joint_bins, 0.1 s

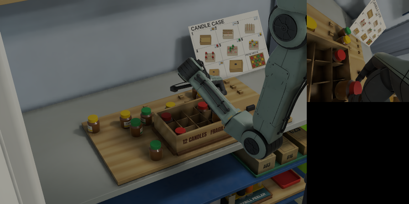R joints 3 4 113 -46 -107 31, 457 -170 970, -37 -21 -91, 48 -88 1, 20, tips 19 28 148, 20 81 150, 8 54 76, -13 52 68. Torso joints 754. Base. Camera -394 895 1860, 64 -55 -54, -68 -74 -5

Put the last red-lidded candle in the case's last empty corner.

128 126 123 129 132 133 12 128 128 128 128 128 128 128 128 128 128 128 128 128 128 128 128
